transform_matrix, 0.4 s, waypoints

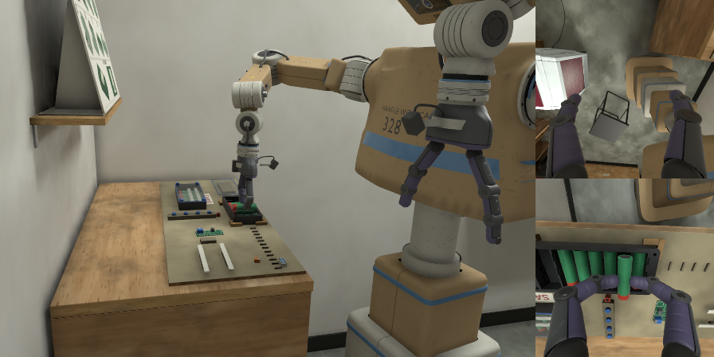R 301 -388 41, 3 0 -100, 19 98 0, 12, tips 0 -15 130, 0 14 130. L 279 253 233, 0 0 -100, 0 -100 0, 126, tips 0 75 146, 0 -74 147. Base. Camera 740 641 413, -43 -87 -25, -90 43 4
right matrix: -0.982 0.186 0.033 0.301 0.186 0.983 -0.004 -0.388 -0.033 0.002 -0.999 0.041; gripper: 0.012; thumb: 0.000 -0.015 0.130; index: 0.000 0.014 0.130
left matrix: 1.000 0.001 -0.003 0.279 0.001 -1.000 0.002 0.253 -0.003 -0.002 -1.000 0.233; gripper: 0.126; thumb: 0.000 0.075 0.146; index: 0.000 -0.074 0.147
base: 0.000 0.000 0.000

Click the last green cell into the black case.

right matrix: -0.982 0.186 0.024 0.299 0.186 0.983 -0.002 -0.388 -0.024 0.003 -1.000 0.032; gripper: 0.000; thumb: 0.000 -0.008 0.126; index: 0.000 0.005 0.126
left matrix: 1.000 0.001 -0.001 0.279 0.001 -1.000 0.001 0.254 -0.001 -0.001 -1.000 0.233
